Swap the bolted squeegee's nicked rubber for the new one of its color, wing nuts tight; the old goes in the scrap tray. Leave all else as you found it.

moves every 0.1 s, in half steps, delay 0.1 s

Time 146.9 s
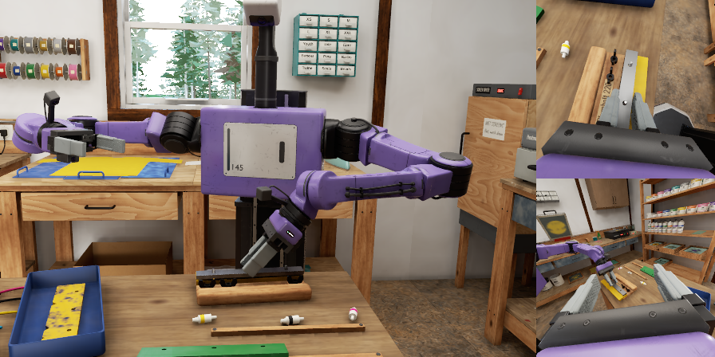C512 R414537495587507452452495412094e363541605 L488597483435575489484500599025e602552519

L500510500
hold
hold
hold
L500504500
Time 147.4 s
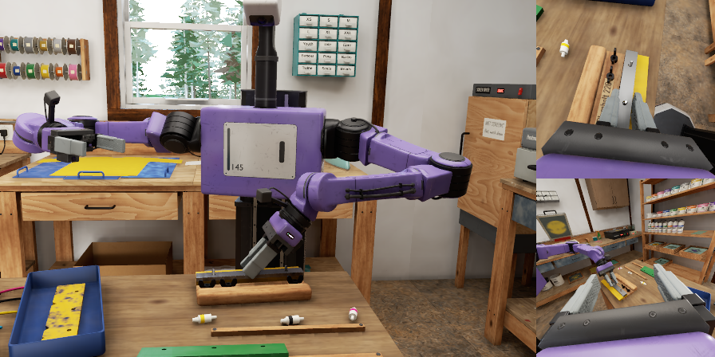C512 R414537495587507452452495412094e363541605 L488598482435575489484501599025e602552519

L500502500501500501512
L500500500
hold
L499498501500500500500
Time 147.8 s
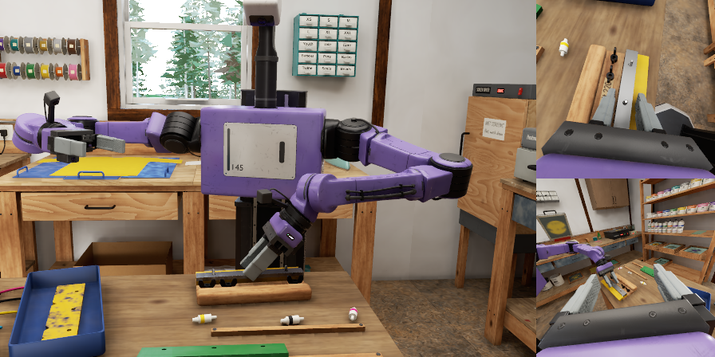C512 R414537495587507452452495412094e363541605 L488598482434575490484500599037e602552519

L501494501
L506478503
L511460500501496499489
L513454495503476494500
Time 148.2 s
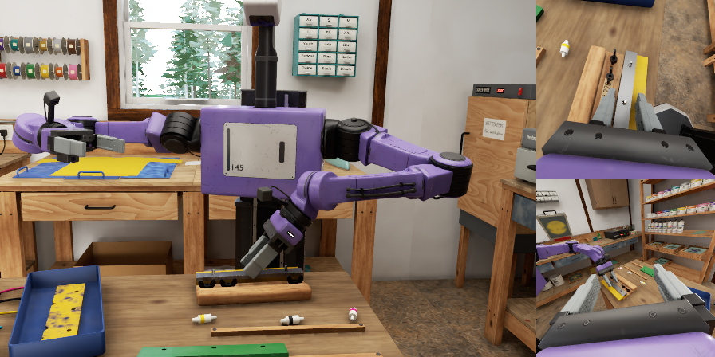C512 R414537495587507452452495412094e363541605 L488596483434575490484500599037e602552519

L510458490504452487500
L504472482508418483500e468480473
L498482473512390478500
L495490470518370478500
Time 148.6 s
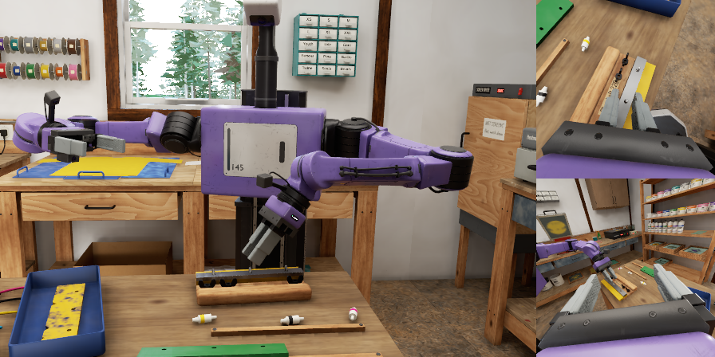C512 R415537495587507452452495412094e363541605 L490590481446580475457499590026e601548518

L494494472522360480500
L494498478525358482500
L494498483529358487500
L493498487531358494500
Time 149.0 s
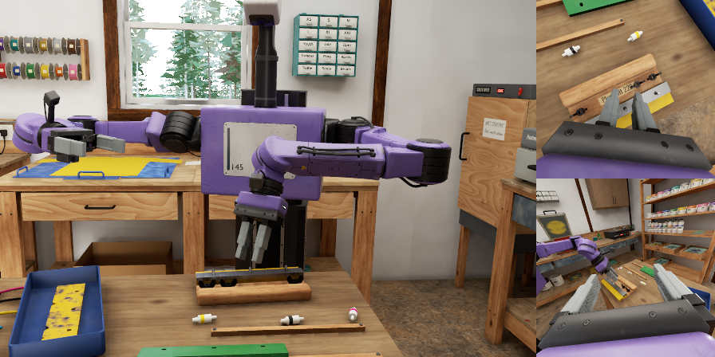C512 R414537495587507452452495412094e363541605 L488589476483589458406498535026e585543508

L488500492531358499500
Re499500499 L486500495530358506500e401504483
L482500496530360512500e421520491
L479500496526360519500
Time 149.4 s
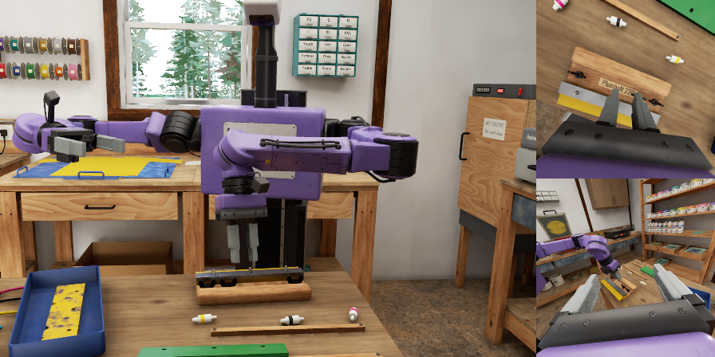C512 R414537495587507452452495412094e363541605 L487589475511596473410499457026e565539503

L474500495522362523500
L474500492516362526500
L473500491512368528500
L477500489506388525500
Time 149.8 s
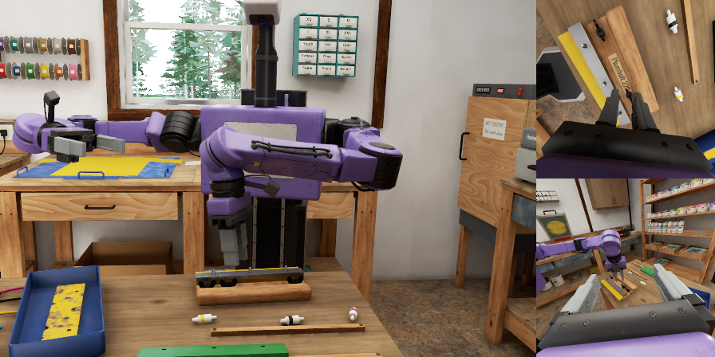C512 R414537495587507452452495412094e363541605 L482589474511599496466499406026e556545502

L481500491502414521500
L490502493499446513500
L494506497
hold
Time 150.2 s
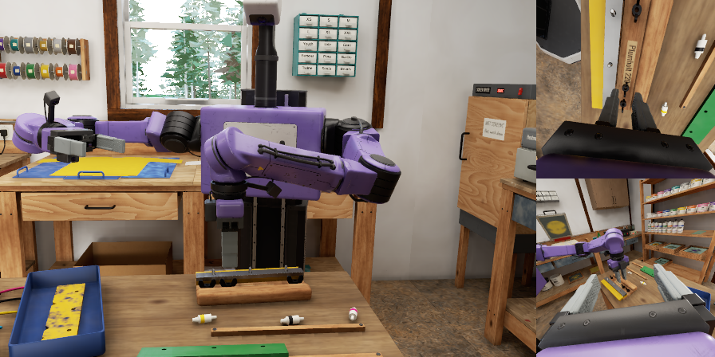C512 R414537495587507452452495412094e363541605 L480589472501600500513500401026e555552503

hold
L500502500
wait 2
L499518501500500500492
L497536500500498500500
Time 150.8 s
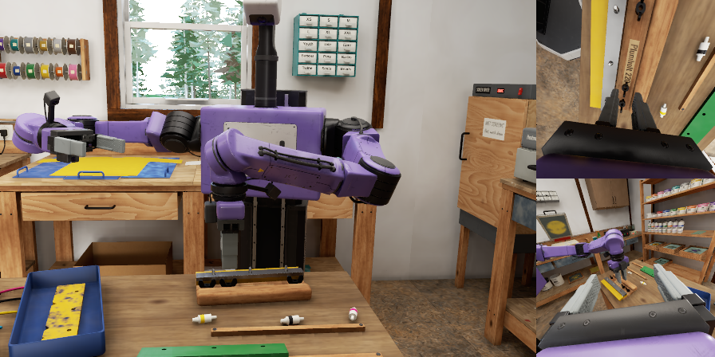C512 R414537495587507452452495412094e363541605 L479590472500600500515500401026e555553503

L497548500
L499548501
L500534500500498500500
hold
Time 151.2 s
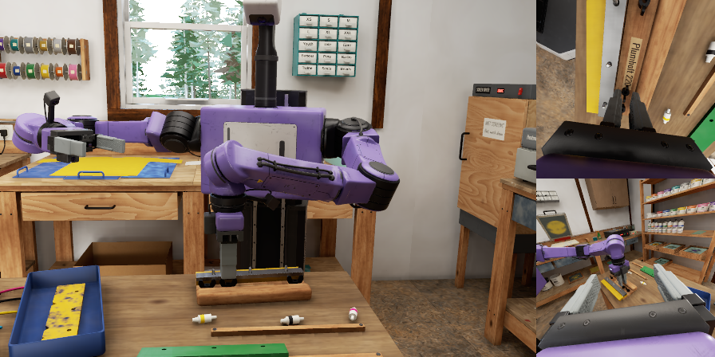C512 R414537495587507452452495412094e363541605 L479596472500600500516500401018e555557504

hold
hold
L500500500500500500482
hold
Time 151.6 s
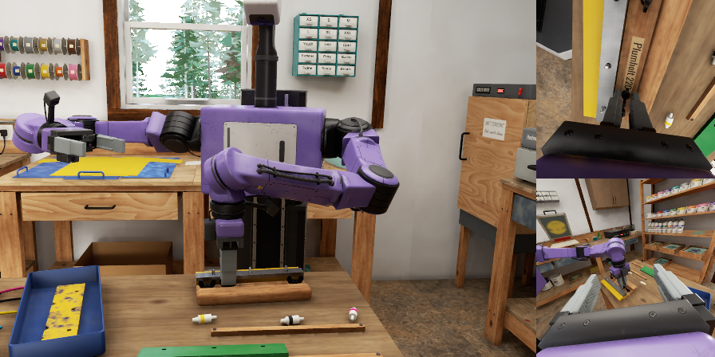C512 R414537495587507452452495412094e363541605 L479599472500600500516500401018e555558505

hold
hold
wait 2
L500474500
L501450501500498500500
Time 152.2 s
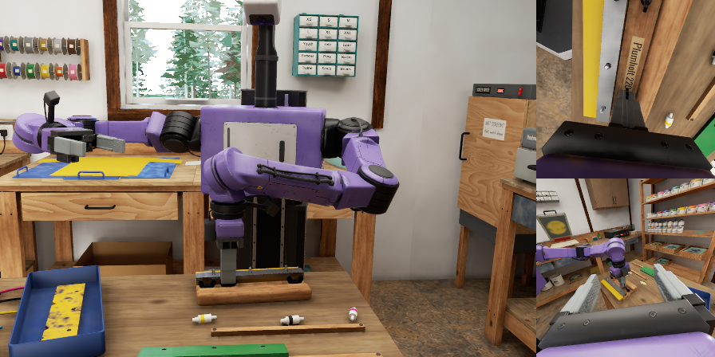C512 R414537495587507452452495412094e363541605 L479599472500600500516500401003e555558505

L506436508500484500500
L515442517500464500500
L529462530500430500500
L542480543501400501500
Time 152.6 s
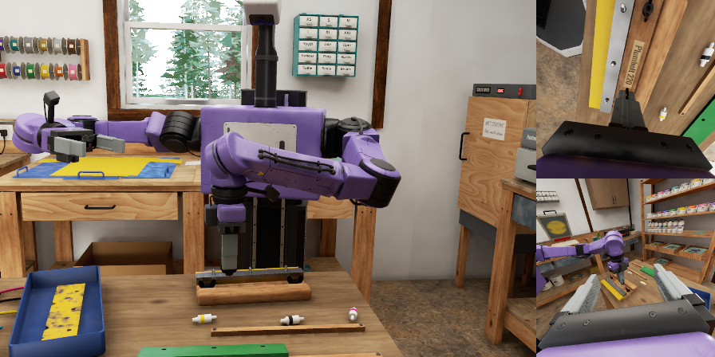C512 R414537495587507452452495412094e363541605 L480590473500600500524500403003e556554504

L547494550501388501500
L546500547501394501500
L533510535501420499500
L520516522501450499500
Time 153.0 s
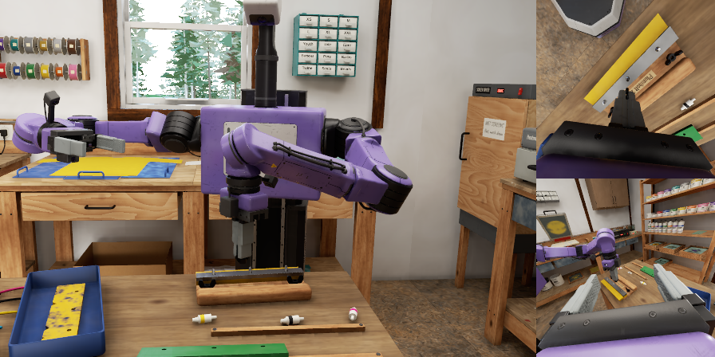C512 R415537495587507452452495412094e363541605 L487588480499600500572500430003e563559505

L509516511501474499500
L504512504
L501508501
hold
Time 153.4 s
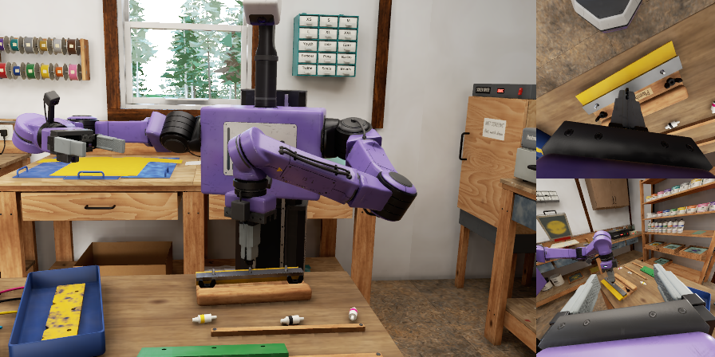C512 R414537495587507452452495412094e363541605 L489590483500600500586500448003e565562506

hold
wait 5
L503500500
L503500500500504500500
L503502500500508500500
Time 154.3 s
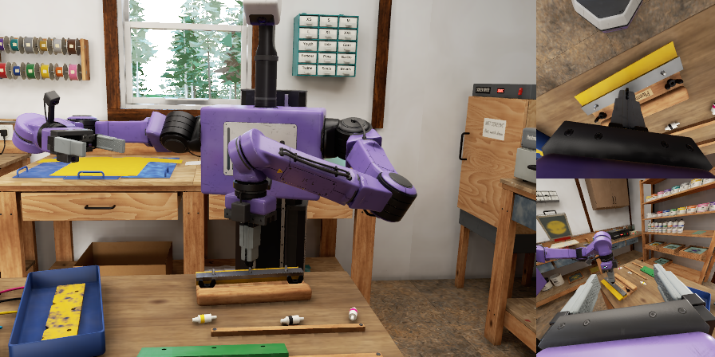C512 R414537495587507452452495412094e363541605 L489591483500600500586500449003e566562507

L501504499500518500500
L501506499500532500500
L500506500500542500500
L500506500500548500500
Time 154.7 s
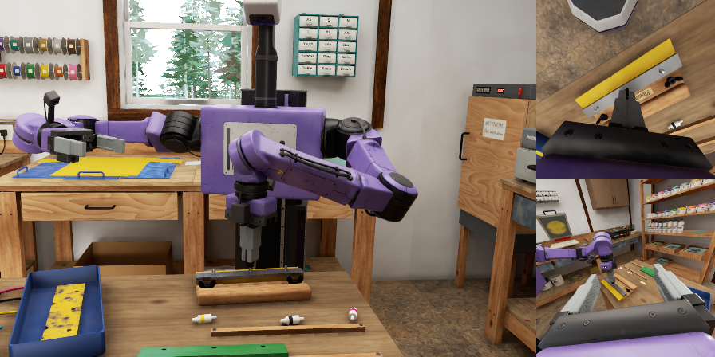C512 R414537495587507452452495412094e363541605 L490592483500600500581500441003e566562506

L500506500500546500500
L500506500500540500500
L501508501500530500500
L500506500
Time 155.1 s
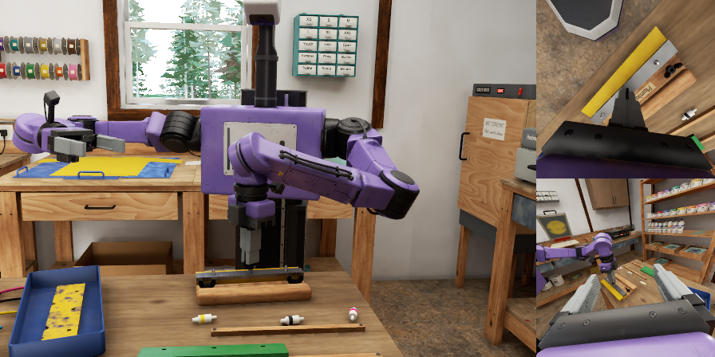C512 R414537495587507452452495412094e363541605 L490593483500600500563500423003e567561506

L500506500
L500506500
L500506500
hold
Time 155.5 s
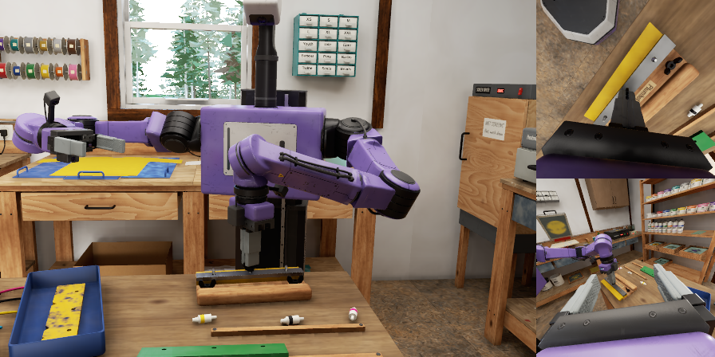C512 R414537495587507452452495412094e363541605 L490594483500600500557500418003e567561506

hold
L500502500500546500500
L500504500500594500500e507484496
L500504500500630500500
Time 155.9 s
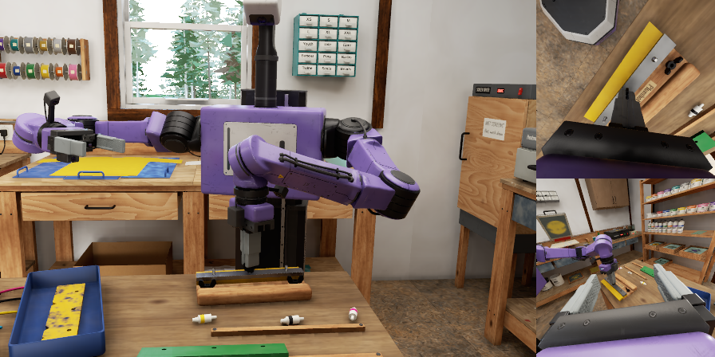C512 R414537495587507452452495412094e363541605 L490594483500600500553500416003e567561506

L500506500500644500500
L500506500500648500500
L500506500500650500500
L500506500500650500500
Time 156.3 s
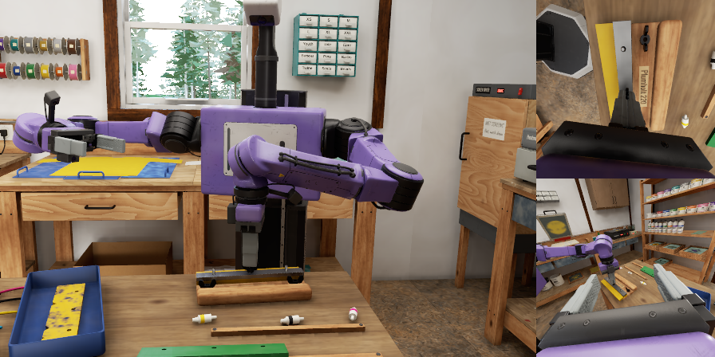C512 R415537495587507452452495412094e363541605 L490594483500600500481500402003e569556505

L500506500500650500500
L500506500500650500500
L500506500500650500500e510470498
L500506500500650500500
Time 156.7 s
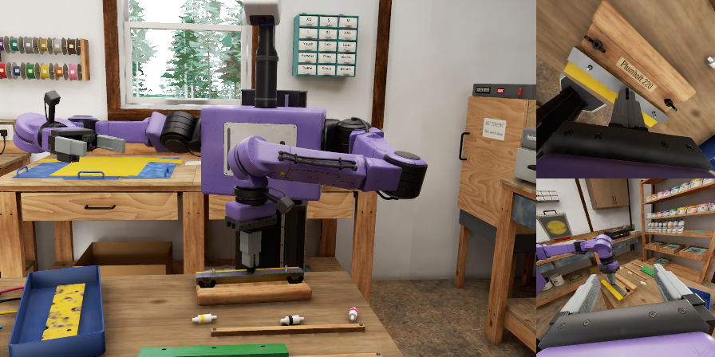C512 R415537495587507452452495412094e363541605 L490594483500600500415500448003e570549504

L500506500500650500500
L500506500500650500500
L500504500500650500500
L499504499500650500500e499472499
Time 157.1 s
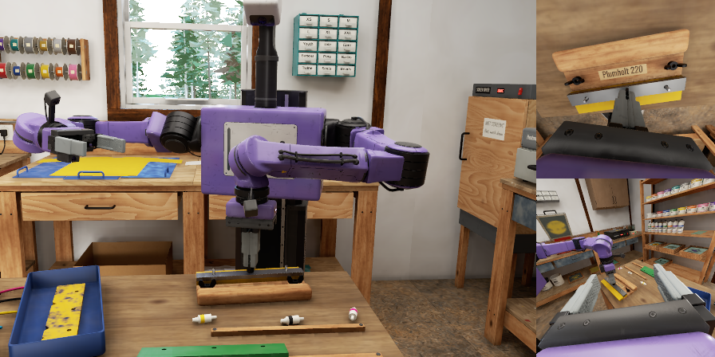C512 R415537495587507452452495412094e363541605 L490594483500600500404500529003e571544504

L499504499500650500500
L499504499500650500500
L499504499500650500500
L499504499500650500500
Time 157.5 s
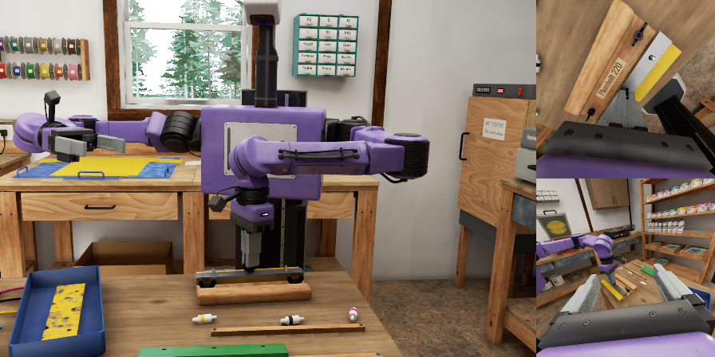C512 R415537495587507452452495412094e363541605 L490594483500600500457500590003e571539504

L499504499500650500500e501478501
L499504499500652500500
L497504500500652500500
L497502500500650500500
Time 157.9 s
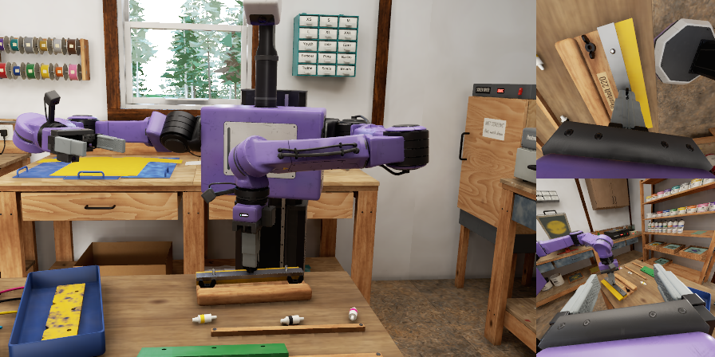C512 R415537495587507452452495412094e363541605 L490594483500600500538500592003e571534504

L497502500500650500500
L499500501500650500500
L499500501500650500500e500484503
L499498501499650501500
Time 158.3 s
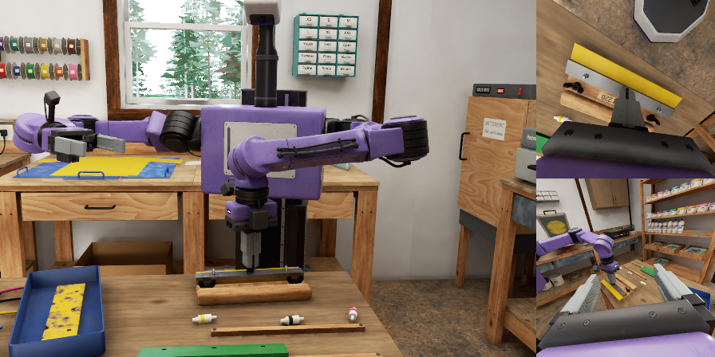C512 R415537495587507452452495412094e363541605 L490594483500600500594500533003e570529504

L499498501500642500500
L500498500500604500500
L500498500
L500498500500524500500
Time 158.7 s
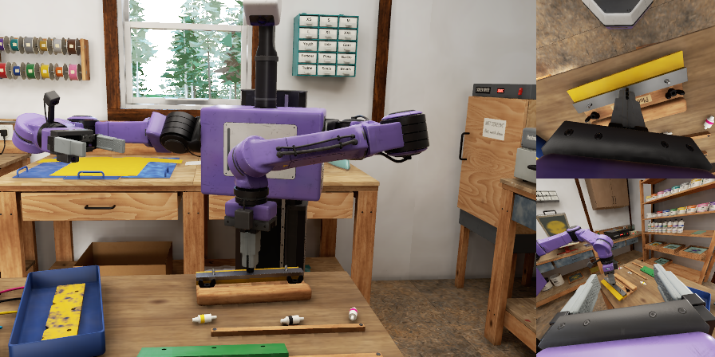C512 R414537495587507452452495412094e363541605 L490594483500600500591500458003e570527504

hold
hold
hold
hold
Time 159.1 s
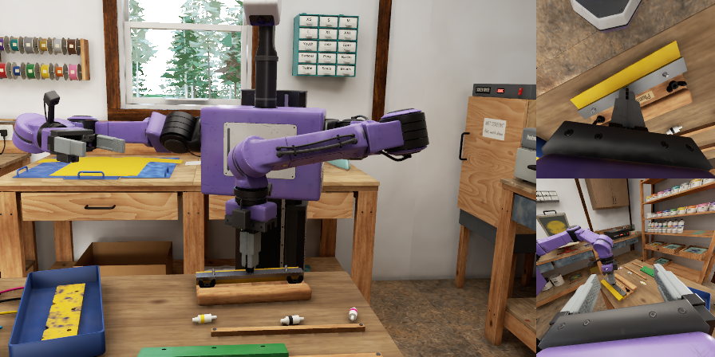C512 R414537495587507452452495412094e363541605 L490594483500600500586500448003e570527504

L500498500500450500540
L500498500500400500500
L500500500500360500500
L501502501500346500500e506526497
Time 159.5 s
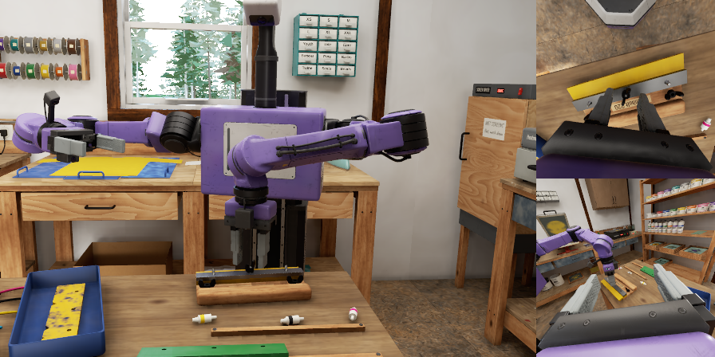C512 R414537495587507452452495412094e363541605 L490594483500600500597500477043e570527504

L501502501500342500500
L501500501500340500500
L500500500500340500500
L500500500500340500500
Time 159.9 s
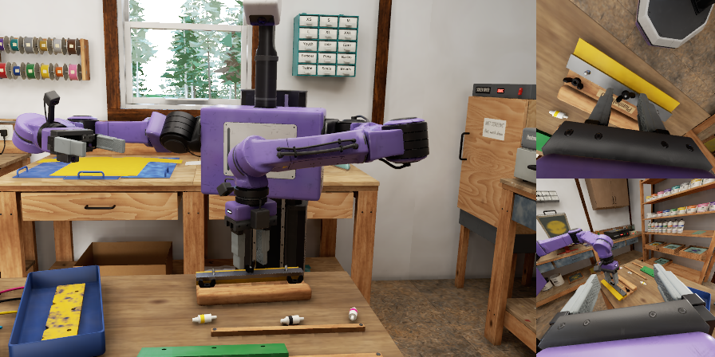C512 R414537495587507452452495412094e363541605 L490594483500600500579500561043e571531504

L500500500500340500500e504532498
L500500500500340500500
L500500500500340500500
L501500499500340500500
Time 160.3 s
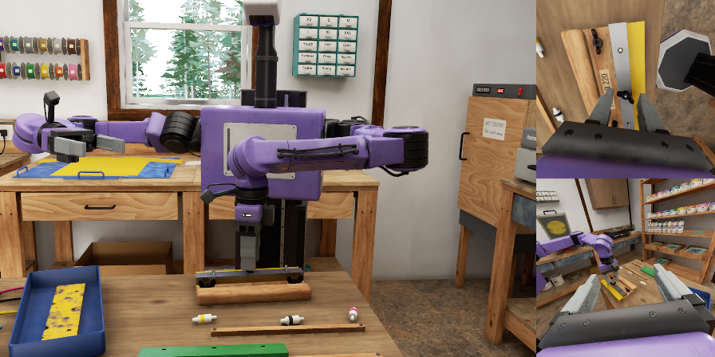C512 R414537495587507452452495412094e363541605 L490594483500600500502500600043e571535504

L501500499500340500500
L500500500500340500500e501536501
L500500500500340500500
L501502501500340500500
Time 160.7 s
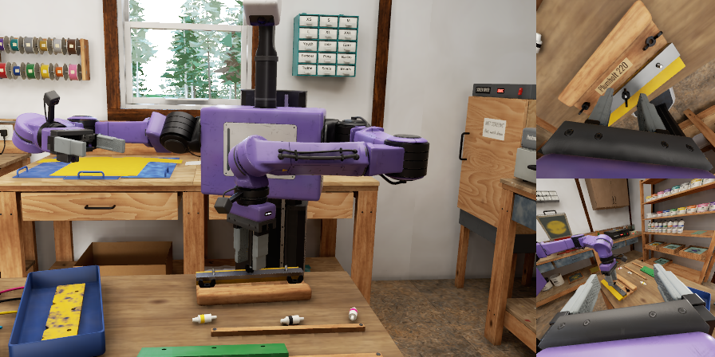C512 R414537495587507452452495412094e363541605 L490594483500600500423500564043e571540504

L501502501500340500500
L500500500501340499500
L500500500501340499500
L500500500501340499500e492540503
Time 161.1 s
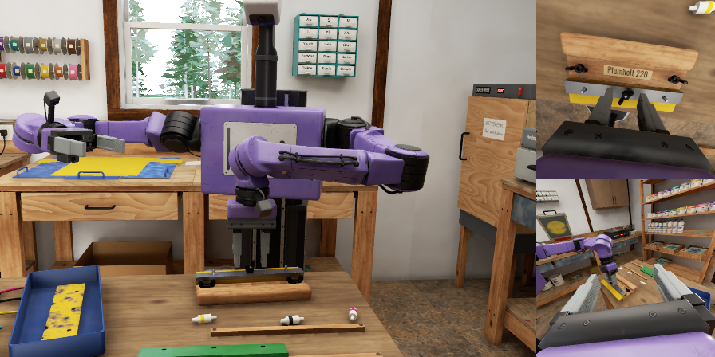C512 R414537495587507452452495412094e363541605 L490594483500600500402500480043e571546504

L500500500500340500500
L500500500500340500500
L500500500500340500500
L500500500500340500500
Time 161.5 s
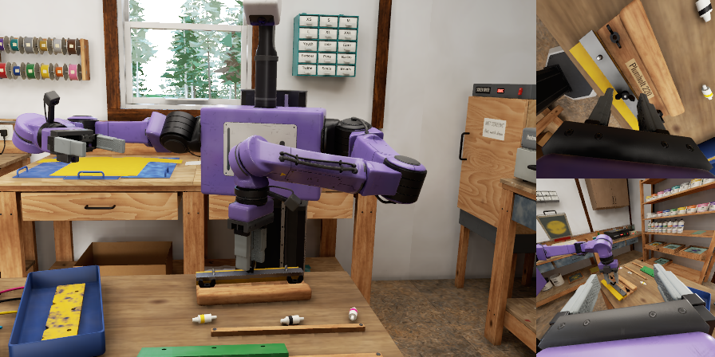C512 R414537495587507452452495412094e363541605 L490594483499600500455500411043e570552505

L500500500500340500500
L500500500501340499500e483546509
L500500500501340499500
L500500500501348499500
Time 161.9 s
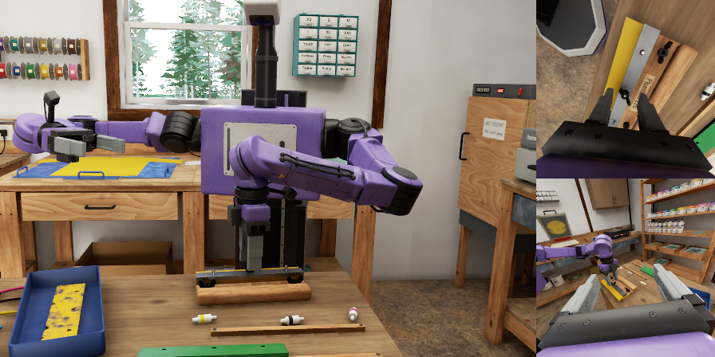C512 R414537495587507452452495412094e363541605 L490594483500600500542500409043e568559506

L501500501500390500500
L501500501500438500500
hold
L500500500
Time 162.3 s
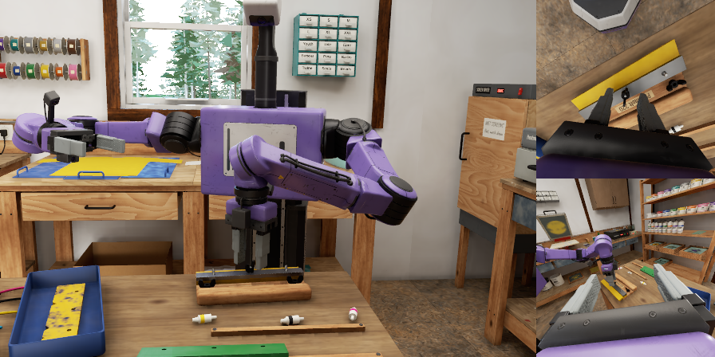C512 R414537495587507452452495412094e363541605 L490594483500600500585500447043e566564507

hold
hold
L500500500500508500460
L500500500500524500460
L500502500500564500461
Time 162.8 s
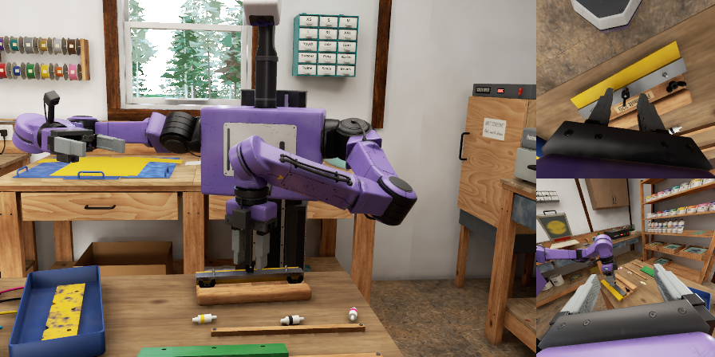C512 R414537495587507452452495412094e363541605 L490594483500600500585500448039e566565507

L500502500500606500500
L500504500500638500500
L500504500500652500500
L501506499500656500500
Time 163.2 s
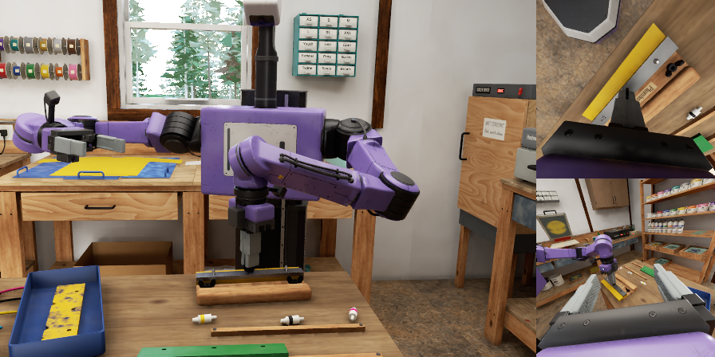C512 R415537495587507452452495412094e363541605 L490594483500600500552500415003e567561506

L501506499500658500500
L501506499499658501500
L501506499499658501500
L501506499500658500500
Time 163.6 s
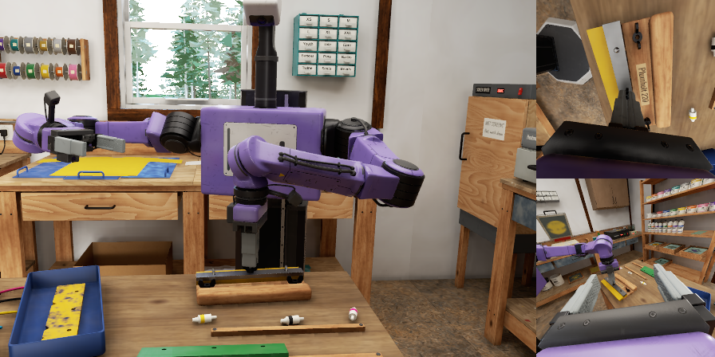C512 R414537495587507452452495412094e363541605 L490594483500600500467500406003e569554505

L501506499500658500500
L501504499500658500500e506466497
L501504499500658500500
L501504499500658500500
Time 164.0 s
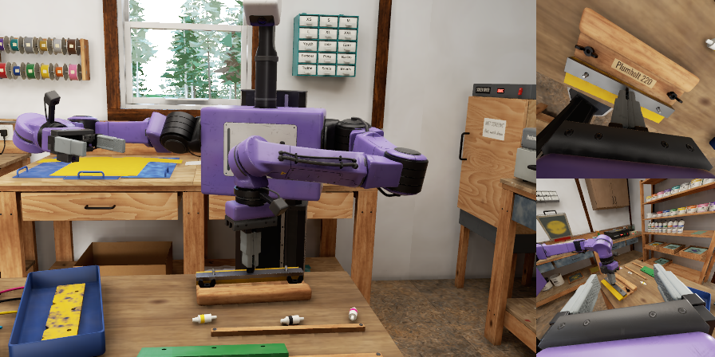C512 R414537495587507452452495412094e363541605 L490594483500600500406500466003e571547504

L500504497500658500500
L500504497500658500500
L500504497500658500500e500472500
L499504499500658500500
